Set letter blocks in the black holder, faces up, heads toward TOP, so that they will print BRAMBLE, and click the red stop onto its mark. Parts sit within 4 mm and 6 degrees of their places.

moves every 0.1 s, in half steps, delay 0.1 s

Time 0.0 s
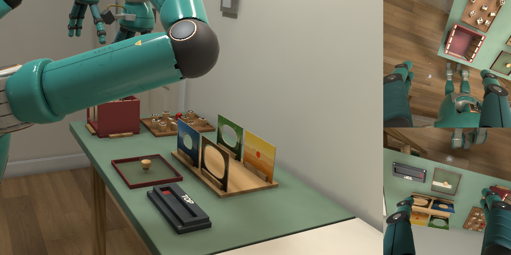C519 R474549487500600500430501571126t500425646i512574647m488574647e503525429 L428543569500600501570501429126t500575645i512426647m488426647e364518587

hold
B500501499
B501504498
B503509496
B505514495
B506518493
B507522491
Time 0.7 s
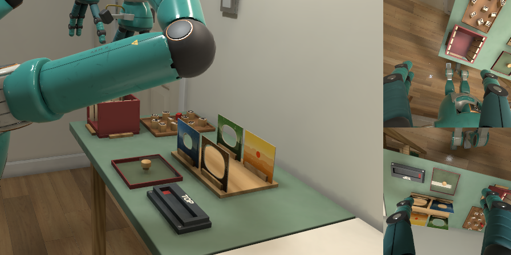C519 R473549489500600500431500572126t500425646i512574647m488574647e501525430 L428543571500600501569501428126t500575645i512426647m488426647e364518590

B508525489
B510528488
B511531487
B511533486
B512535485
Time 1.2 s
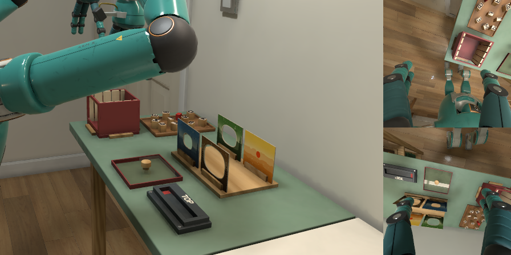C519 R468549499500600500434500575126t500425646i512574647m488574647e493525439 L426543582500600501566501425126t500575645i512426647m488426647e363518604

B512536485
B512537484
B512536484
B513536485
B512536485
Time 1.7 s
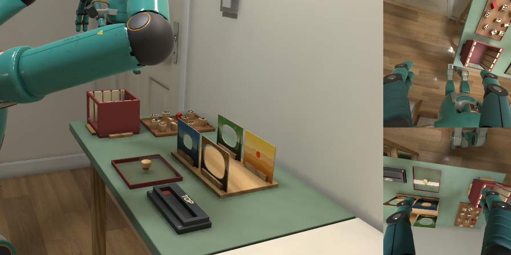C519 R461549512500600500439501579126t500425646i512574647m488574647e483525450 L424543598500600501561501421126t500575645i512426647m488426647e363518623

B511534486
B511531487
B510529487
B509527488
B508523490
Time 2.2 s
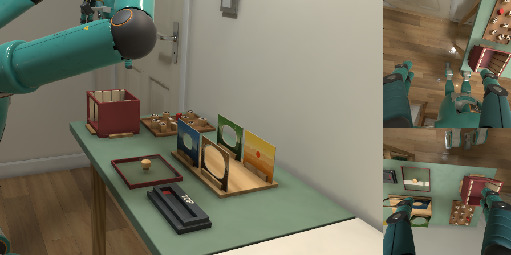C519 R455549525500600499443501582126t500425646i512574647m488574647e473525463 L424543613500600501557501418126t500575645i512426647m488426647e364518644

B506519492
B505515494
B504511496
B502507497
hold
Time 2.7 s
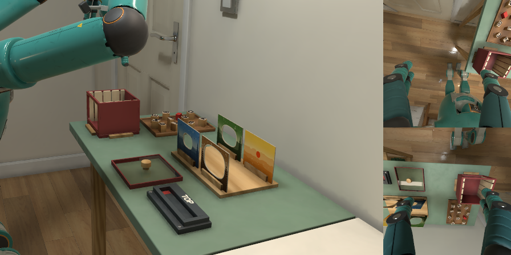C519 R453549531500600499445501584126t500425646i512574647m488574647e470525468 L424543620500600501555501416126t500575645i512426647m488426647e365518650

hold
hold
hold
hold
hold
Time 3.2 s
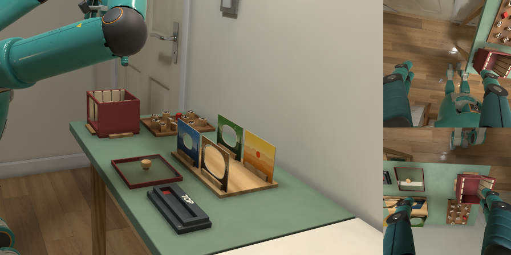C519 R453549531500600499445501584126t500425646i512574647m488574647e470525468 L424543620500600501555501416126t500575645i512426647m488426647e365518651

hold
R509512516t500505500i500495500m500495500e501498507
R520524535t500512500i500488500m500488500e501494514
R527536555e500486525
R536546569500498500500t500510499i500490499m500490499e502486535
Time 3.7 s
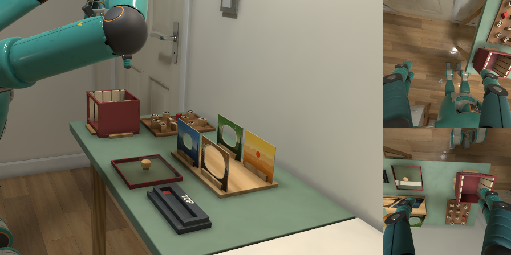C519 R456552537500600499445501584115t500433646i512565647m488565647e470524472 L424543620500600501555501416126t500575645i512426647m488426647e365518651

R541550576501488498500t500507500i500489500m500489500e509502550
R542552579501474498500t500506500i500489500m500489500e515520558
R542556579503464499500t500506500i500488500m500488500e514528564
R542556579503460499500t500506500i500489500m500489500
R542554579501458498500t500507500i500488500m500489500
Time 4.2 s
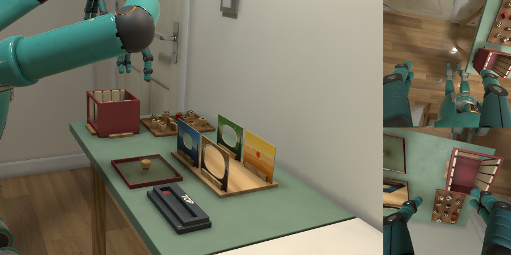C519 R466565556500600499432501573091t500443646i512551647m488551647e472527485 L424543621500600501555501416126t500575645i512426647m488426647e365519651

R542554579501458498500t500508500i500488500m500488500
R543554582503458499500t500509500i500488500m500488500
R542554579503458499500t500509500i500488500m500488500
R541552576501458498500t500509500i500488500m500488500e488526573
R538550573501462498500t500509500i500488500m500488500e483520575
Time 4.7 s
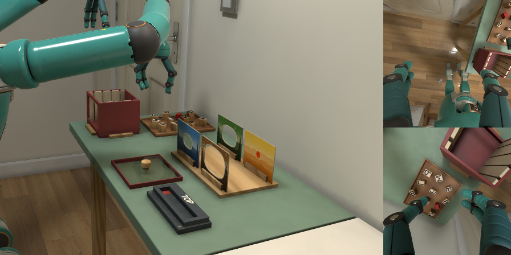C519 R477580577499600500409500541063t500455646i512534647m488534647e473536505 L424543620500600501555501416126t500575645i512426647m488426647e365518651

R530540559501472498500t500511500i500489500m500489500
R522530544501482498500t500512500i500494500m500494500
R513514523t500512500i500496500m500496500
R503506506t500513500m500498500
R500500500t500508498i500493498m500492498
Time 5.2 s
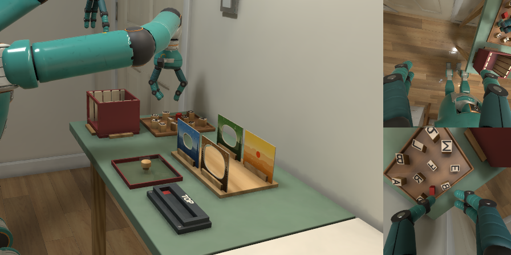C519 R485590591500600499402500519034t500470646i512521647m488521647e469541519 L424543621500600501555501416126t500575645i512426647m488426647e365518651

Rt500503500i500499500m500499500
Rt500502500
hold
R500508500
R501524498
R502536496
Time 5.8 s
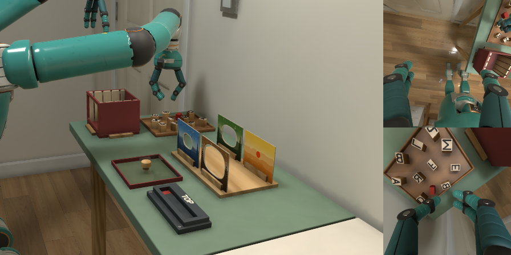C519 R485590591500600500402500520023t500479646i512519647m488519647e469541519 L424543620500600501555501416126t500575645i512426647m488426647e365518651

R501540498
R500536500502498501500
R498526499
R501518498500500500500
R500512500
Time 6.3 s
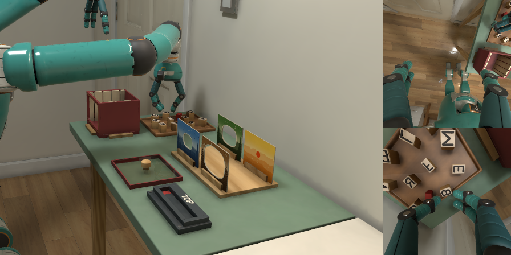C519 R485600591500600500402500519023t500479646i512519647m488519647e470546518 L424543620500600501555501416126t500575645i512426647m488426647e365518651

R500508500
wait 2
R500500500
hold
Rt500505500i500495500m500495500
hold
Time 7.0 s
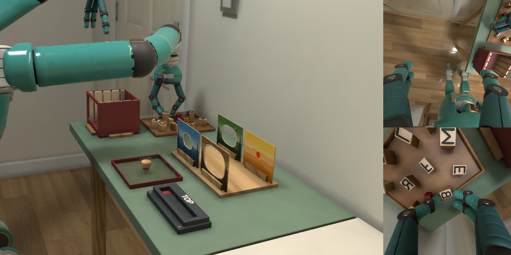C519 R485602591500600500402500519023t500479646i512519647m488519647e470547518 L424543620500600501555501416126t500575645i512426647m488426647e365518651

Rt500505500i500495500m500495500
Rt500502499i500498499m500499499
Rt500503498i500497498m500499499
hold
R500492500t500506498i500494498m500497499
